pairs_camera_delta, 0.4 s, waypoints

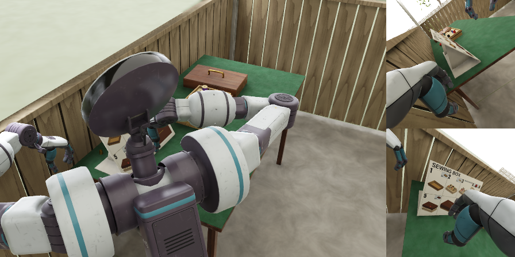R -169 63 1523, 1 82 58, -47 -51 72, 48, tips 21 24 153, 30 92 154, 6 92 154. L -552 150 1525, 0 82 58, -51 50 -70, 46, tips 21 -25 153, 30 -91 155, 5 -91 155. Base. Camera 1158, 1 -81 -58

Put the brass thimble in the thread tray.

R: position x=+0 y=+0 z=+0 rotation rx=+0.0 ry=-0.1 rz=+0.0 grip=-1 thumb thumb_x=+0 thumb_y=+0 thumb_z=+0 index index_x=+0 index_y=+0 index_z=+0 middle middle_x=+0 middle_y=+0 middle_z=+0 | L: position x=+37 y=-24 z=+151 rotation rx=+0.4 ry=+4.4 rz=+3.0 grip=-1 thumb thumb_x=+0 thumb_y=+0 thumb_z=+0 index index_x=+0 index_y=-1 index_z=+0 | base forward=+0 left=+0 turn_left=+0.0
